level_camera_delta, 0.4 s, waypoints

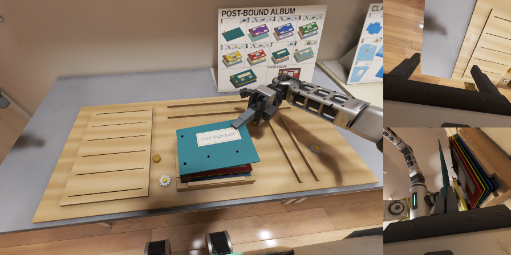R 119 341 273, -76 11 -64, 13 99 2, 3. L -480 249 262, 0 100 0, 99 0 11, 110. Base. Head -7 52. Camera 464, 0 79 62, 100 0 0

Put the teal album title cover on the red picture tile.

R500509499500500500497 L500500500 B500500500
